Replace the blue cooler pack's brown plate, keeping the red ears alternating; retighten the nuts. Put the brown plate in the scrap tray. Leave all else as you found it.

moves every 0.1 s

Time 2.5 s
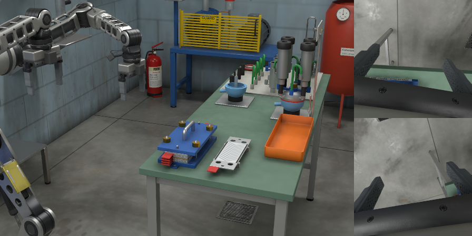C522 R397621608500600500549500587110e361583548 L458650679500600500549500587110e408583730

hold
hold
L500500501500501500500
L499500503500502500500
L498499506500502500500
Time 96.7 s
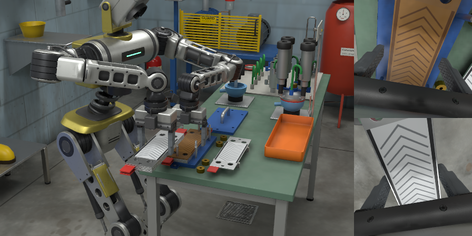C522 R485656570500600500594500465080e415589559 L509679636500600500594500465088e549627696

L500500500500500500460
L500500501500500500490
L500498501500500500490
L500490500500500500490
L500479500
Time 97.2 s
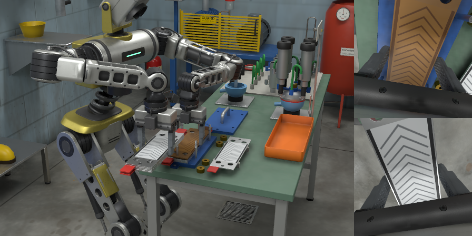C522 R485657570500600500594500465080e415589559 L509678636500600500594500465079e549627696

L500468500
L503461500
L518469503
L535482507
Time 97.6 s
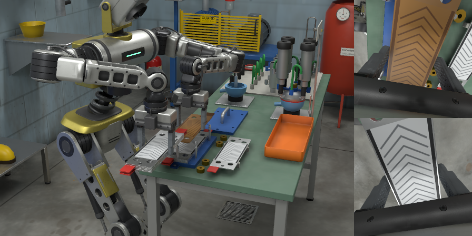C522 R484656570500600500594500465080e415589559 L512664636500600500594500465079e551620696

L546492509
L551498510500499500500
L554501510
L554502511
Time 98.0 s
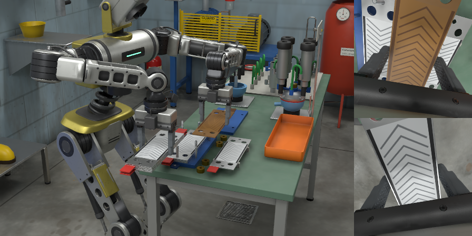C522 R485656570500600500594500465080e415589559 L534662641499600500594501466079e554618710

L553503511
L553504510
L553505510500499499500e502494513
L552507510
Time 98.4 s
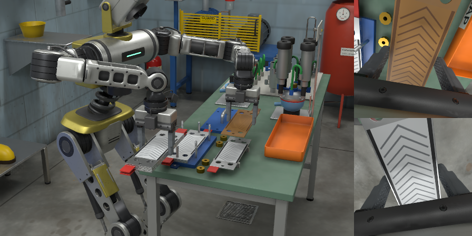C522 R485657570500600500594500465080e415589559 L558664646499600500594501466079e555616718

L552508510
L553509510
L552509510
L551509510
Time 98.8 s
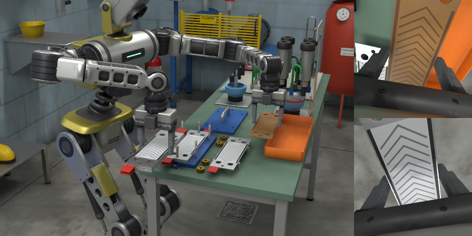C522 R485656570500600500594500465080e414589559 L582668651499600500594501466079e555617718

L548509509
L543508507
L531505505
L519502502
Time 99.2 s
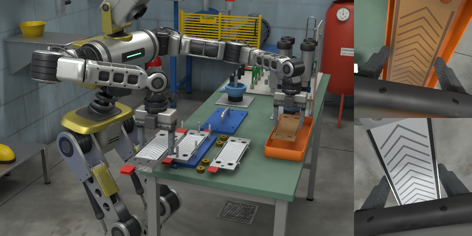C522 R485657570500600500594500465080e414589559 L600672655499600500594501467079e555617711

L508500500
hold
hold
L500500500
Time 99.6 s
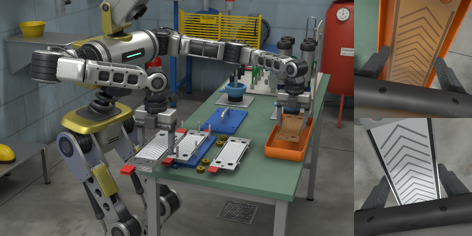C522 R485656570500600500594500465080e414589559 L602672655500600500594500466079e555617710

hold
L499501500
L499506500500501500500
L499513500
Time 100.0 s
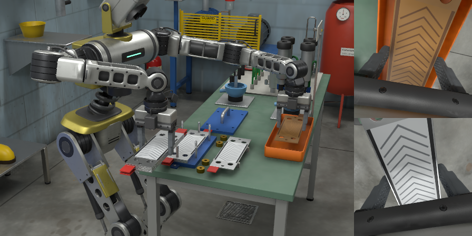C522 R485656570500600500594500465080e414589559 L602674655500600500594500466079e555617710

L499522500
L500527500
L500523500
L500514501
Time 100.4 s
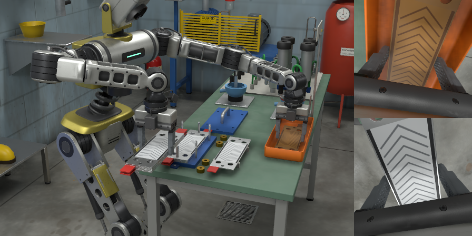C522 R485657570500600500594500465080e414589559 L602685655500600500594500466079e554622708

L500505501
L500501500
hold
hold
L500501500500500500510
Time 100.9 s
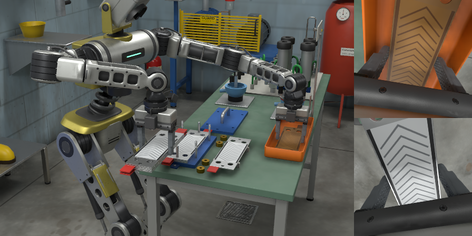C522 R485656570500600500594500465080e414589559 L602685655500600500594500466079e553623708

L500501500500500500506
hold
hold
hold
hold
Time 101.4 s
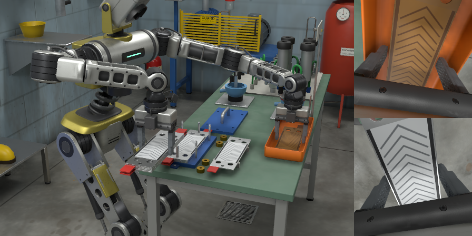C522 R485657570500600500594500465080e414589559 L602685655500600500594500466085e553623708

L500493500e501493501
L500484500
L500474501
L497469499500500500511
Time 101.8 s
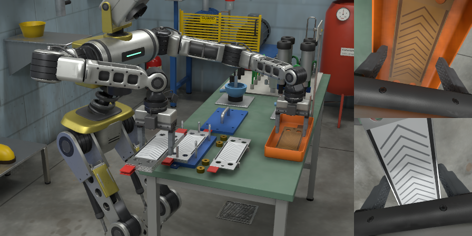C522 R485657570500600500594500465080e415589559 L602677655500600500594500466085e554619709

L486473493
L473482485
L464492480
L458498477
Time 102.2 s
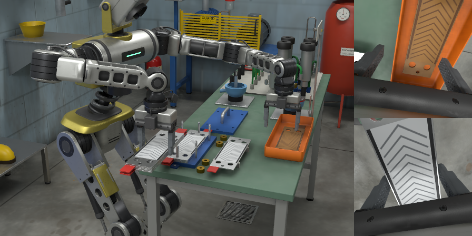C522 R485657570500600500594500465080e415589559 L589670648501600500594499466096e555617711

L456501476e499502495
L456502476500501501500e498502492
L455502475e497504488
L455502475e496505484
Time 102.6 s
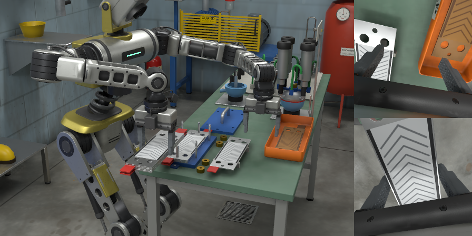C522 R485657570500600500594500465080e415589559 L569671636500600500594500465096e554618708

L456502476e496502482
L457502477
L460501478
L465501481
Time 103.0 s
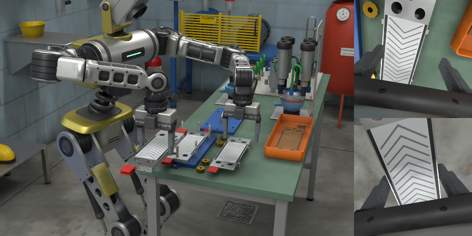C522 R485657570500600500594500465080e415589559 L551672626500600500594500465096e552620699

L475500487
L485500492
L494500496
hold
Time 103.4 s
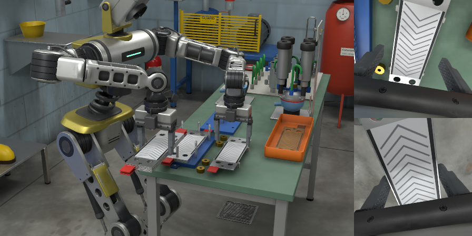C522 R485656570500600500594500465080e415589559 L546672623500600500594500465096e550621695

hold
hold
L500506500
L499513499
L499517499
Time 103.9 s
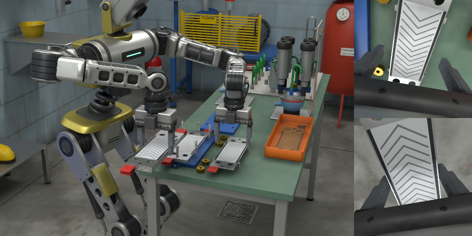C522 R485656570500600500594500465080e415589559 L546675622500600500594500465096e550622694

L499518500
L500515500
L500510500
L500505500
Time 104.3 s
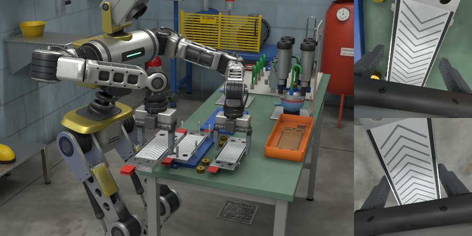C522 R485656570500600500594500465080e415589559 L545681622500600500594500465096e549625694

hold
hold
hold
L500499500500500500460
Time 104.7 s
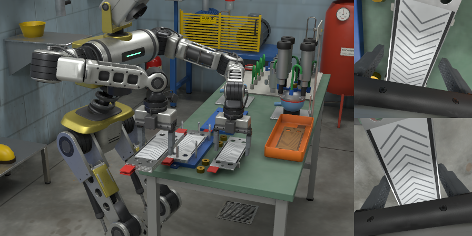C522 R485656570500600500594500465080e415589559 L545682622500600500594500465095e549625694

L500499500500500500460
L500500500500500500460
L500500500500500500490
L500497500500500500490
L500492500500500500490
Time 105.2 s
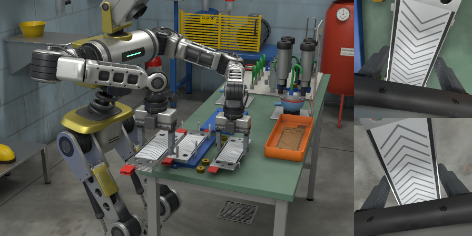C522 R485657570500600500594500465080e415589559 L545682622500600500594500465079e549625694

L500483500
L500474500
L500469500
L500468501
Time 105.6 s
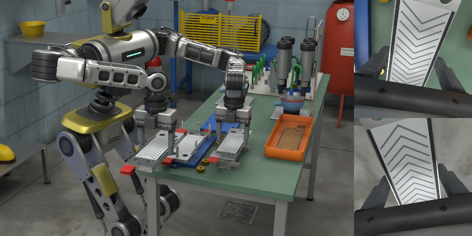C522 R485656570500600500594500465080e415589559 L545671622500600500594500465079e550621694

L497473502500509500500e503484501
L493484503500526500500
L489493504500538500500
L485498506500541500500
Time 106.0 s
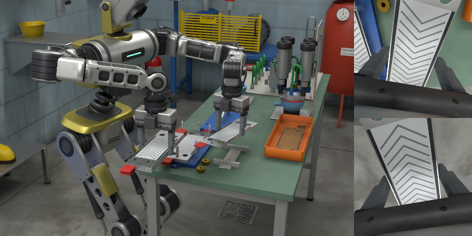C522 R485657570500600500594500465080e415589559 L543664623500600500576500435079e551616695

L483499507500541500500
L482499507500541500500
L483500507500541500500e501498502
L483500507500542500500e501497502
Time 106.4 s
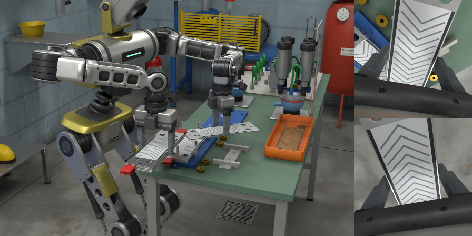C522 R485656570500600500594500465080e415589559 L535663626500600500523500403079e551616696

L482499507500542501500e501497502
L482499507500541501500
L483499507500541500500
L483500507500542500500
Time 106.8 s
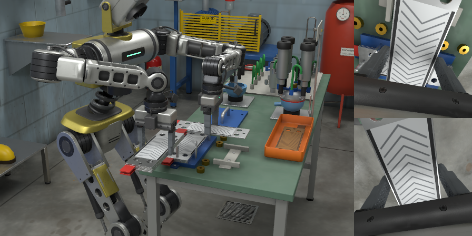C522 R485657570500600500594500465080e415589559 L527663629500600500459500409079e552616697

L483500507500542500500
L483499507500541500500
L482499507500541500500
L482500507500542501500
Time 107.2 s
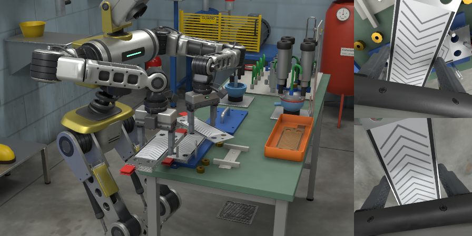C522 R485657570500600500594500465080e415589559 L519663632500600500413500451079e552616696

L483500507500542501500e499496497
L483499507500541500500
L483499506500539500500
L485500505500535500500
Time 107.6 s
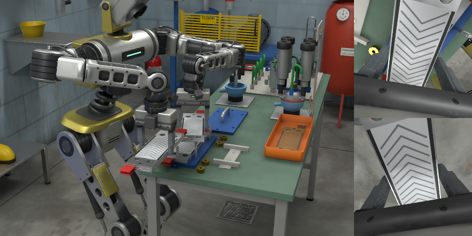C522 R485656570500600500594500465080e415589559 L512663635500600500401500513079e551615695

L490503504500525500500
L496509502500511500500
L499511501
L500508500500500500500
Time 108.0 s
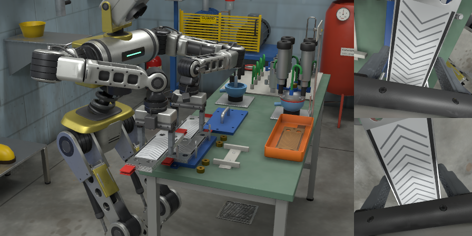C522 R485657570500600500594500465080e415589559 L509667636500600500406500535079e551616694

L500504500
hold
hold
hold
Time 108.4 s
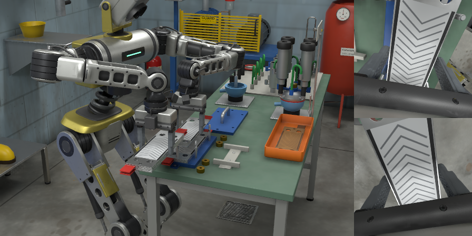C522 R485656570500600500594500465080e415589559 L509668636500600500406500535079e551617694

L500505500
L501512500
L501520500
L500524500
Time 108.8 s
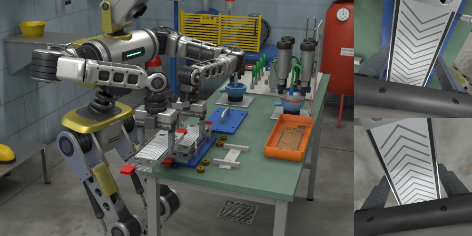C522 R485656570500600500594500465080e415589559 L509673636500600500406500535079e550620695

L500520500
L500513500
L500507501
hold
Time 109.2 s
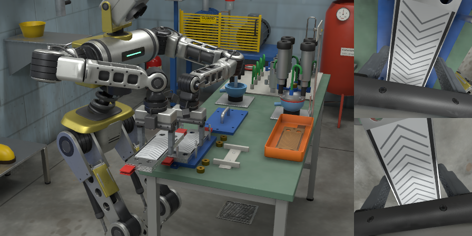C522 R485657570500600500594500465080e415589559 L509680636500600500406500535079e550623695

hold
L500499500
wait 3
L500500500500500500511
hold
hold
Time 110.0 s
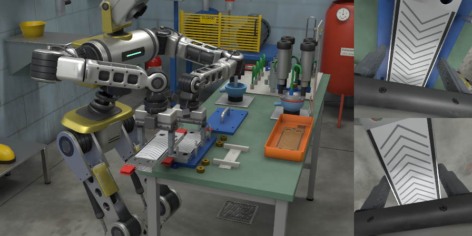C522 R485656570500600500594500465080e415589559 L509680636500600500406500535090e550623695

hold
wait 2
L500491500
L500481500
L499470500
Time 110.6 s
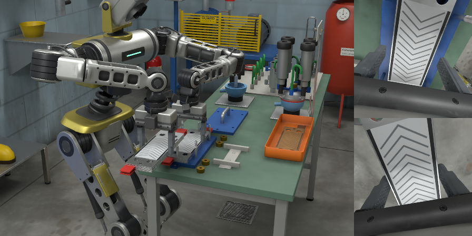C522 R485656570500600500594500465080e415589559 L509674636500600500406500535090e550621695

L501463502500497500460
L506468511500479500460
R501498502 L512479522500459500460
R503499509 L518490531500450500488
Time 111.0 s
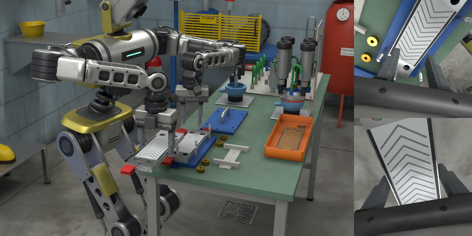C522 R485657571500600500594500465080e415589559 L513662642500600500400500494039e553615700

R507500518 L522498538500448500500
R513502531 L523501541500448500500
R517503542 L523501541500448500500e504497552
R518503547500499500500 L523501541501448501500
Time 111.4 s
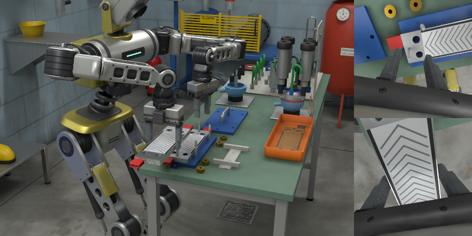C522 R491658586499600500594500465080e424587560 L523662661500600499435500424039e556615722

R518503548e538492509 L523500541501448501500
R518504548e540492512 L523500541501449500500
R518504547e540494514 L523500540500449499500
R519503547e541496517 L523501540500448500500
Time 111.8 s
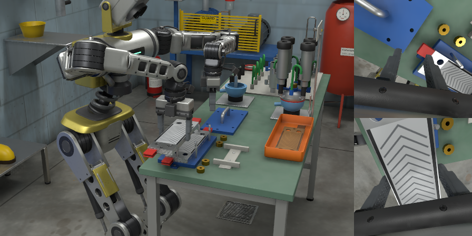C522 R498661607499600500594500465080e441584565 L533662679500600499509499400039e551613746

R519503548e542498521 L523501541501448500500
R518504548e541499524 L523500541501448500500
R518503546 L522500540500450500500
R517503542 L521501537500454500500
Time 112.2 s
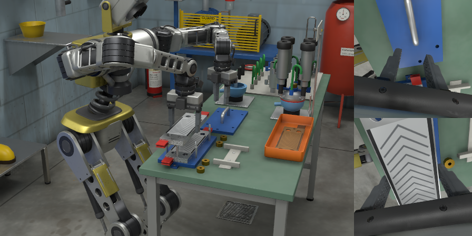C522 R506663628499600500594501465080e460584576 L542662697500600500577500436039e539610767

R514503535 L518502531500460500500
R508506520 L512505520501474500500
R502509506 L505507509501488500500
R500508499 L501505503
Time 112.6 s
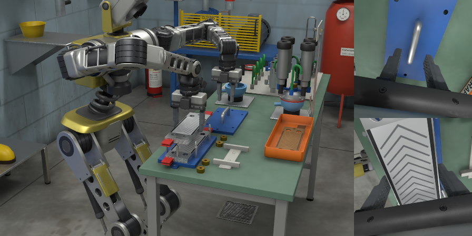C522 R509667636500600500594501465080e468586582 L547664705500600500594500465039e532608775

R500504499 L500502501
R500501500 L500501500500500500500
L500500499
hold
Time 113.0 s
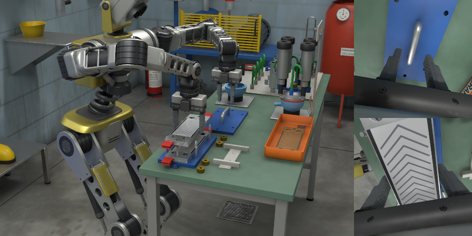C522 R509668636500600500594500465080e468587582 L547665705500600500594500465039e532608775

hold
R500504500 L500508500
R500510500 L500516500
R500517500500501500500 L500524500
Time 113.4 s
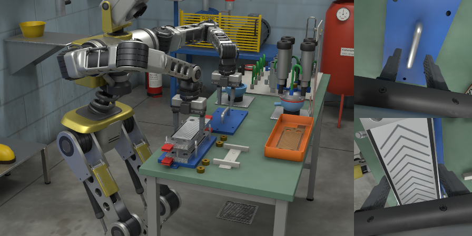C522 R509671636500600500594500465080e468589582 L547670704500600500594500465039e532608775

R499520500 L501527501
R500517500 L501522501
R500511500 L500514500
R499505500 L499507500
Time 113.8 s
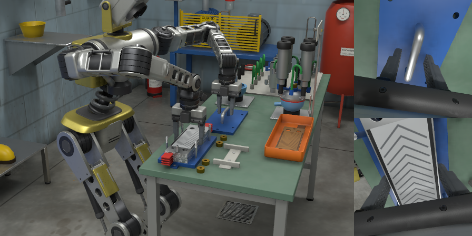C522 R509678636500600500594500465080e470593583 L547678705500600500594500465039e533610774

hold
hold
R500501500500500500510
hold
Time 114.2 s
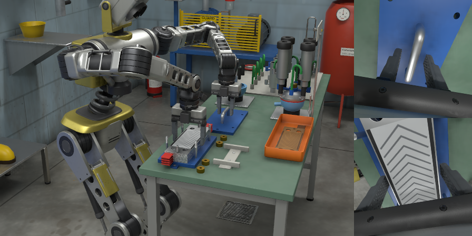C522 R509679636500600500594501465090e470593583 L547678705500600500594500465039e533610774

hold
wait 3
R500491500 L500500500500500500460
R500480500e496486500 L500499500
R500469500e493479500 L500495500
